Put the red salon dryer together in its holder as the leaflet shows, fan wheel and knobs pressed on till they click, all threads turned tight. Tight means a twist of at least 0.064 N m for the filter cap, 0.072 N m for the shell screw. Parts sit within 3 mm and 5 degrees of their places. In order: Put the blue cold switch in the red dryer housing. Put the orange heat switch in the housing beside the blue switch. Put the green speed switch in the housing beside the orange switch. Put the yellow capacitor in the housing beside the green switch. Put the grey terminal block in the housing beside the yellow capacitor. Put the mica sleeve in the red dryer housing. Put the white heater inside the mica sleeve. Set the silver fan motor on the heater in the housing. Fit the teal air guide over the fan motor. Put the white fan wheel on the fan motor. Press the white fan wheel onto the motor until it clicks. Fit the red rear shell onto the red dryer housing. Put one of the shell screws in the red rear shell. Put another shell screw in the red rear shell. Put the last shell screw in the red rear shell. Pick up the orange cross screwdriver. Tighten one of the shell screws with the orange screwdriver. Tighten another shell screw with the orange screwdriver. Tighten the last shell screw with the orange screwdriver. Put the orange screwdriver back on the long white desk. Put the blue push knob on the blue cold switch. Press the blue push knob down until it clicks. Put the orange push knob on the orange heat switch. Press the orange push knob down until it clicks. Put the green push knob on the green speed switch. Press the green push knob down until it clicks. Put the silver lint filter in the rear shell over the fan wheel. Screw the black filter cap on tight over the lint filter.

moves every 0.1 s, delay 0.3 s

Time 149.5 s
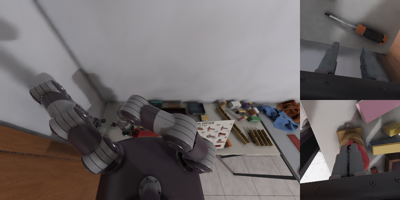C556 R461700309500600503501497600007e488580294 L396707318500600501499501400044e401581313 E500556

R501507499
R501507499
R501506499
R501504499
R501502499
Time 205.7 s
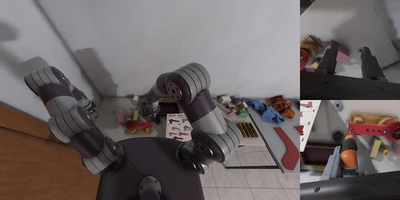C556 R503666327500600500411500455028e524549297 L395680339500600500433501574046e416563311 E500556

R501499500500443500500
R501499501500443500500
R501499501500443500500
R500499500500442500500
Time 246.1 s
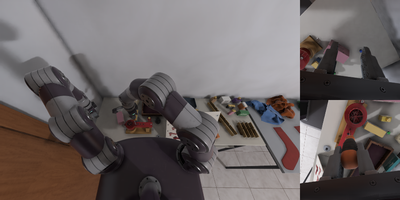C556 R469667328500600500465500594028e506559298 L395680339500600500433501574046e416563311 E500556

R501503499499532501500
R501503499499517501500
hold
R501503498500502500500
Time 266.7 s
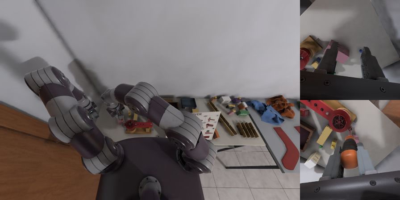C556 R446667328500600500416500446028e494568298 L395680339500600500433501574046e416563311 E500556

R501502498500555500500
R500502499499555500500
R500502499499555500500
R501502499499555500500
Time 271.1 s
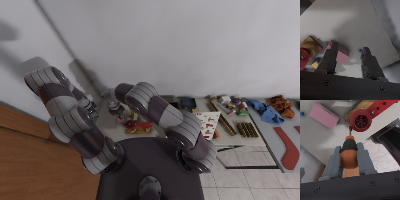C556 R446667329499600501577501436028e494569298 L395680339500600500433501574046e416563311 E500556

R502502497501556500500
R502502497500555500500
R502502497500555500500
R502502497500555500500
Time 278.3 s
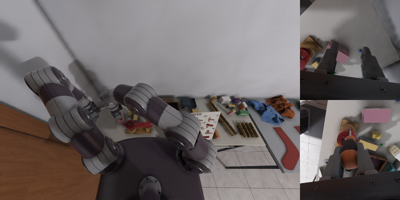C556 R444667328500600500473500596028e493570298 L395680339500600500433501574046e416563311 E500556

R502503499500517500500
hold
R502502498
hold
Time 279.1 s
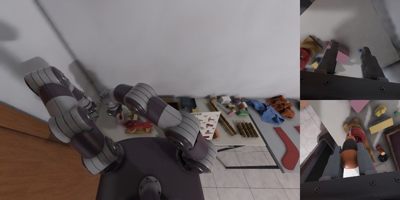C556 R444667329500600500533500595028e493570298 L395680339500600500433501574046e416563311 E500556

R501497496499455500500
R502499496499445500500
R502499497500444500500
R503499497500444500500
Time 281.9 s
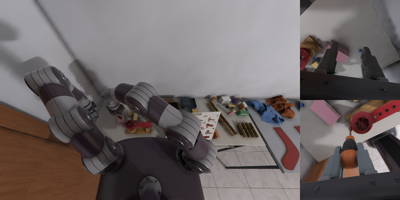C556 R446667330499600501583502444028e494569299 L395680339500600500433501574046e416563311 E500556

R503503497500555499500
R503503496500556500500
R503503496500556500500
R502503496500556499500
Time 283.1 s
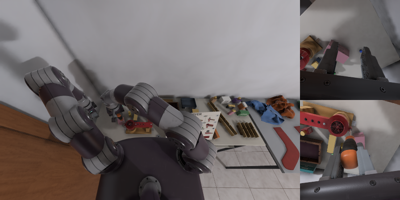C556 R446667327500600500404500473028e493569297 L395680339500600500433501574046e416563311 E500556

R503502498500500499500
R503502498500498499500
R503502498500497499500
R503501498500497499500
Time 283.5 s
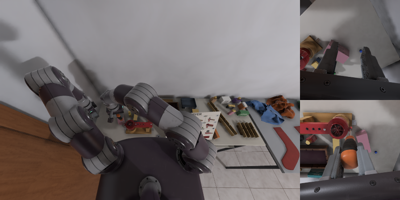C556 R446667327500600500402500482028e493569297 L395680339500600500433501574046e416563311 E500556

hold
hold
R503496498
R503491498 L502499499501500501500
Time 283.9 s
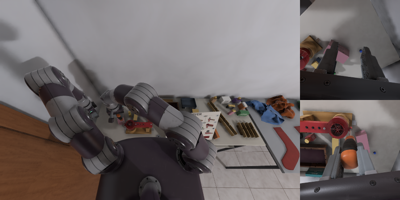C556 R446667327500600500402500478028e494569297 L395680339500600500433501574046e416563311 E500556

R502485499 L506499501502500502500
R503483500500499500500 L513499503504500503500
R512486503500496500500 L524499507509500505500
R524492506500494500500 L534499511513500507500
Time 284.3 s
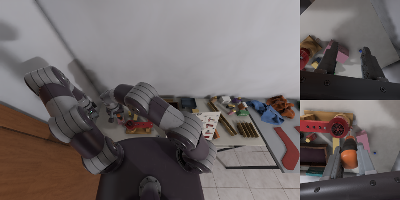C556 R447664327501600500402501478028e495567296 L396680339499600501433499574046e417562311 E500556

R537497511499491500500 L544499515517500508500
R546500515499488499500 L553499518520500506500
R552502518500486499500 L559498519523500503500
R556503518500485499500 L563498520525501500500e535509512
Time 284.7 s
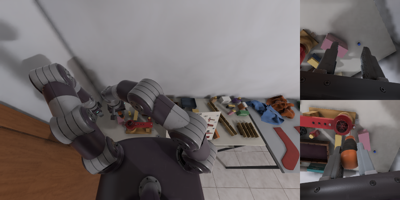C556 R456660330501600500405501469028e501561298 L410680344490598519434479572046e427559312 E500556

R558503518500484498500 L563498520526503496500e534516518
R559504520500484498500e514495506 L563498519527504492500e534523517
R559504520499485499500e528494513 L564497516526505489500
R558503519499485500500 L566496513525506486500
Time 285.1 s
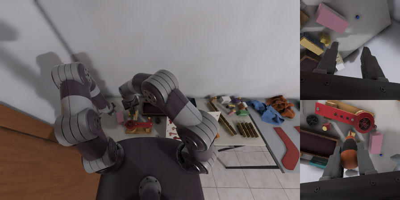C556 R476662337501600499413500451028e512557302 L432680352487587548435456562046e443563317 E500556

R555503517500485499500 L567496507525507483500
R551502516500486498500 L568496501524509480504
R543502514500489498500 L567496493521511477500
R533502511500491499500 L566495486519512475500
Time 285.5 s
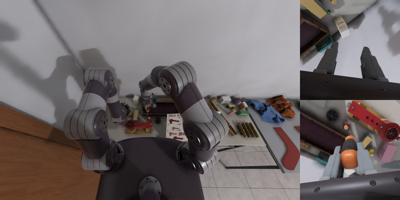C556 R501663346501600498427500432028e524554307 L460678358505563577430447548046e460576321 E500556

R522501507500494499500 L560495480512516470500
R513500503501497499500 L555496475505522466500
R505499501501498499500 L544497474500522468500
R501499500 L533498476497520474500
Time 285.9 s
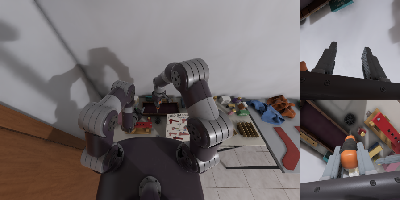C556 R518665352503600498439500421028e531554310 L488676355535531588421460546050e474595320 E500556

L522498483497515483500
L514498489498510490500
L507499494499505495500
L502500497
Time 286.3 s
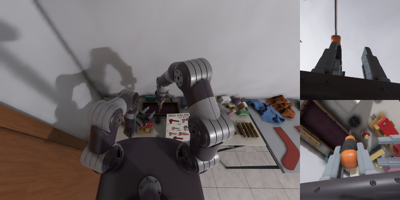C556 R520665353504600499441502419028e532554310 L506675345568510573427494569050e473606322 E500556

hold
R499499499
hold
hold
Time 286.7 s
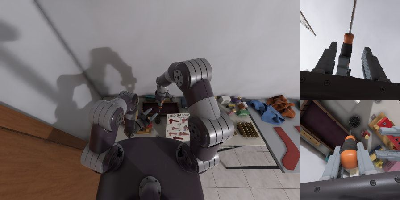C556 R520665353504600499441501419028e532554310 L509675343573506568432500573050e472607322 E500556

hold
R499499499
hold
hold
hold
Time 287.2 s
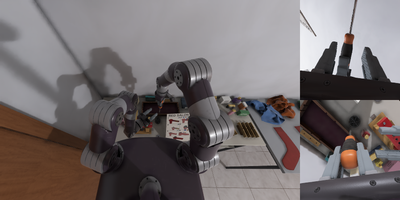C556 R520665353504600499441501419028e532554310 L509675343573506568432500573050e472607322 E500556

L503499503500500499492
L508498507
L514498511501500499500
L519498515502500499500
L519498516
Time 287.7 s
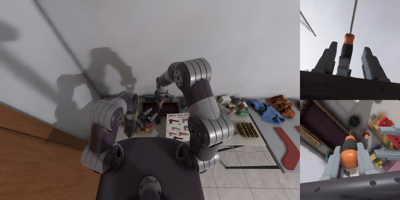C556 R520665353504600499441501419028e532554310 L510675344573505568432500573042e473607322 E500556

L517499515
L515500513
L512499511
L508499508500500500500
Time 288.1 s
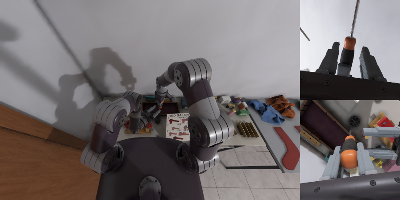C556 R520665353504600499441501419028e531554310 L517674351573503568432500573042e480606321 E500556

L505500504
L502499501
hold
L500499499
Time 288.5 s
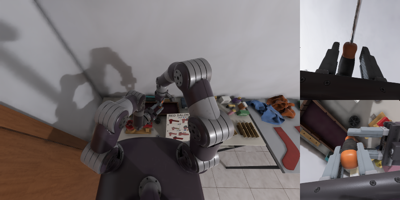C556 R520665353504600499441501419028e532554310 L522675356573503568432500573042e482605321 E500556

L500499499500500500474
hold
R500499499
hold
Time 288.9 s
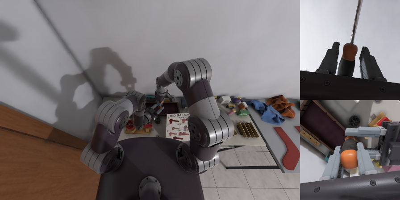C556 R520665353504600499441501419028e532554310 L523675356573503568432500573040e482605321 E500556

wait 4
R500499499500500500521
hold
hold
hold
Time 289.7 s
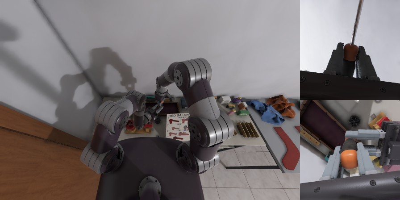C556 R520665353503600499441501419037e532554310 L523675356573504568432500573027e482605321 E500556

R500496499
R500490498
R500481498499500501500
R500471498
R504470497500499501500
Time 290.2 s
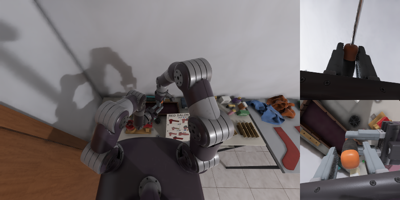C556 R520663353503600499441501419049e532553309 L523675356573504568432500573027e482605321 E500556

R510478495500498501500
R521489493500497501500 L497500500499499500500
R533501491500494501500 L492501501498496500500
R544510492500492500500 L482502502495491501500
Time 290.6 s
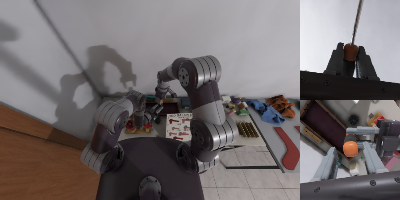C556 R522652352501600499442500418049e535547304 L523675356573504568432500573027e482605321 E500556

R551517497500491500500 L471504504491484502500
R554522503500490500500 L462506505487480501500
R555525508500489499500 L457508505484478498500
R555526512501489499500 L454509504481479494500
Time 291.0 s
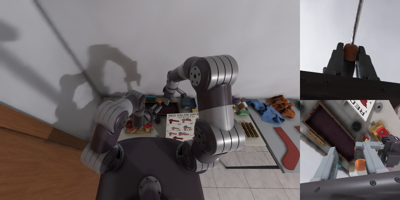C556 R537654350500600499450499413049e544547303 L517676357566509575425504566027e482603320 E500556

R554528515501490499500 L453509502480480490500
R552528517501490499500 L453509500480481488500
R551528517501490498500 L454510498480480487500
R550528517501490498500 L455510495481479486500
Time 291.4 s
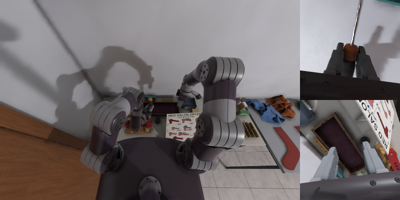C556 R561665354499600499465499406049e556556313 L498679359542528586410522537027e477596321 E500556

R548528516501491499500 L455511494482478486500
R542534514501492499500 L454512492483477486500
R533543511501493499500 L455512490484476486500
R522550507501495499500 L455512489484475486500
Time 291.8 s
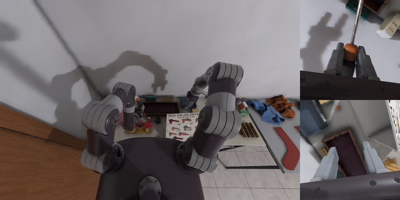C556 R583678362499600499479499402049e570569321 L478684358524547585411546500027e466590324 E500556

R513553504 L455512488485474486500e473490507
R506549502501499499500 L456513486486473486500e473492506
R502542501 L456514486486472486500
R499530499 L456513485487471487500
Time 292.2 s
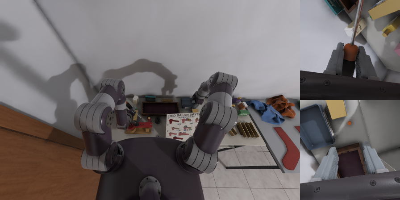C556 R597701367499600499488499401049e579589328 L456691354505565576434559453027e454587326 E500556

R499518499 L456512484488470487500
R499510498 L457513484488470487500
R499503499 L458513485489470487500
L458512485489469488500
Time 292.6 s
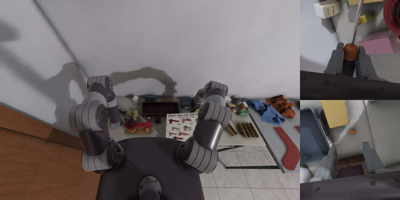C556 R597714367499600499489499401049e580601330 L440696349492578562469557424027e440583325 E500556

L458512484490469488500
L459511484491469488500
L460511484490468488500
L460511485490468489500
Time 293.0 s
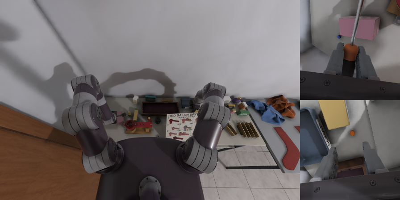C556 R597716367500600500489500401049e580602330 L422702343484589542518545412027e426582323 E500556

L460511485491468489500
L461511485492468489500
L462511485492468490500
L466509487492471491500
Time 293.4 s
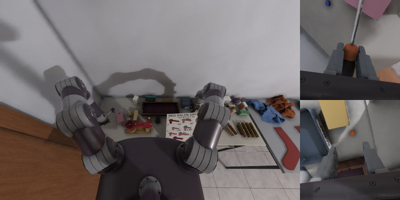C556 R598716367500600500489500401049e580602330 L404707337486597522564525427027e413584319 E500556

L472507489494476493500
L478505491496482495500
L486503494497488497500
L493501497499493499500
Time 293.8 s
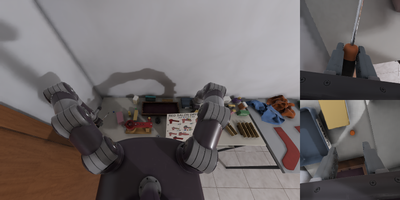C556 R598715367500600500489500401049e581602330 L388713331497600504594505466027e402589314 E500556

hold
hold
hold
hold
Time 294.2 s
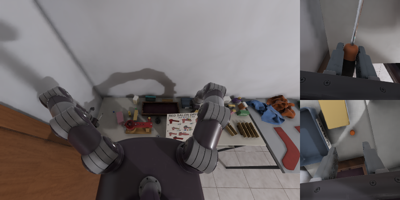C556 R598715367500600500489500401049e581602330 L383714330499600501597501477027e399591313 E500556

L499504500
L499512500
L500522500
L500531500501501500500
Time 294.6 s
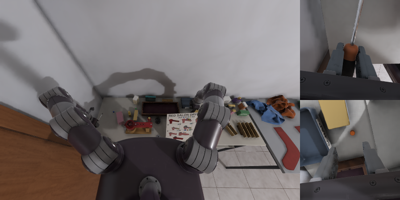C556 R598715367500600500489500401049e580602330 L383714330499600502597501477027e399592313 E500556

L500535499
L500533499
L501526499
L501519499
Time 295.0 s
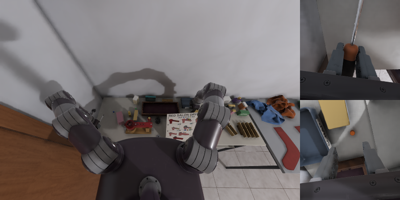C556 R598715367500600500489500401049e581602330 L383728330500600502597501476027e397604315 E500556

L501513499
L501510499
L501507499
L500505499
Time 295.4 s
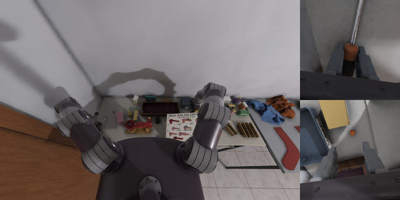C556 R598715367500600500489500401049e581602330 L383737330499600502597501476027e397614315 E500556

hold
hold
L501500499500500500513
L501499499
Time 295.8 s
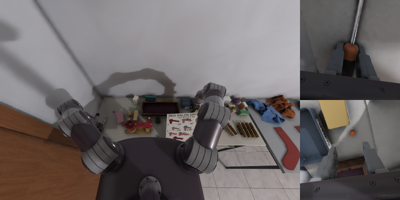C556 R598716367500600500489500401049e580602330 L383740330499600502597501476027e397617315 E500556

hold
hold
L500499499
hold
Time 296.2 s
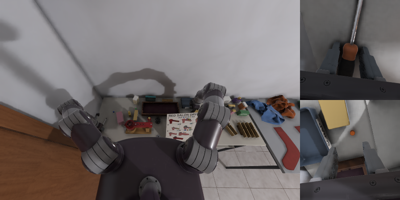C556 R598715367500600500489500401049e581602330 L383740330499600502597501476040e397616315 E500556

L500498499
L500493499
L500486499
L500474500
L501463500
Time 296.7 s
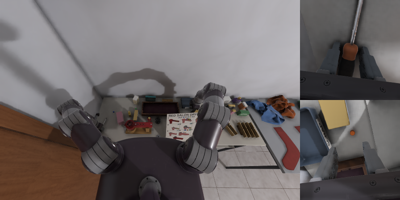C556 R598715367500600500489500401049e581602330 L383739330499600502597501476040e397615315 E500556

L501456501
L501456503500501499510
L504465509500504499500
L509478518499508500500
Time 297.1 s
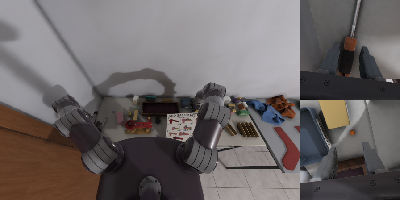C556 R598715367500600500489500401049e581602330 L383727330499600502597502476040e398601314 E500556

L514490531499513500500
L518498541499517500500
L522501548499520500500
L524502552500522499500
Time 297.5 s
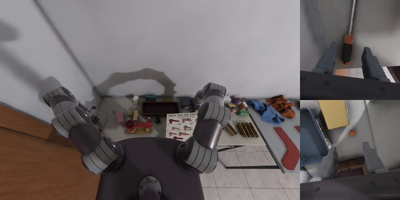C556 R598715367500600500489500401049e580602330 L386714337499600502595501468050e404592319 E500556

L524502550500522499500
L522501546500520500500
L518500538501516500500
L514500529501512499500
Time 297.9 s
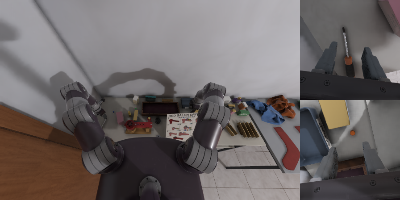C556 R598716367500600500489500401049e580602330 L396715358500600500580500440050e414599329 E500556

L509500519501508499500
L505500511501505500500
L503500504
L501499501500501500500
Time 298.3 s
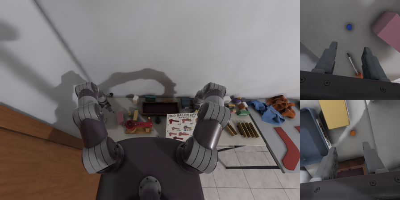C556 R597716367500600500489500401049e580602329 L403715373500600500565500424050e421604334 E500556

hold
hold
L500505498501500500472
L501512498502500500500
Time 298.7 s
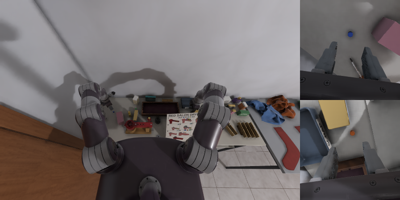C556 R598716367500600500489500401049e580602330 L404715376500600500562500422050e421605334 E500556

L501522498
L501531498
L501535499
L500533500
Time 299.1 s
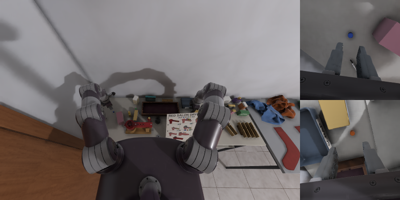C556 R597716367500600500489500401049e580602330 L404719376500600501562501422022e421610334 E500556

L500527499
L500519499
L500512499
L500507499
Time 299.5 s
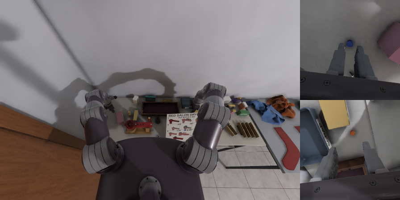C556 R598716367500600500489500401049e580602329 L405734376500600501562501422022e422626333 E500556

hold
hold
hold
L500499499500500500487
